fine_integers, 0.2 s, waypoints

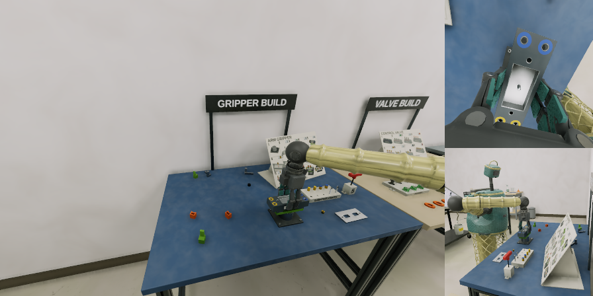R 645 -307 96, -1 0 -100, -99 -17 1, 56. Base. Camera 143 -5 560, 92 -3 -39, -3 -100 0
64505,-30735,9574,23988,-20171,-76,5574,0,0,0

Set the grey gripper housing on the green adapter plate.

64536,-30694,9435,24030,-20212,-96,6666,-1,4,0
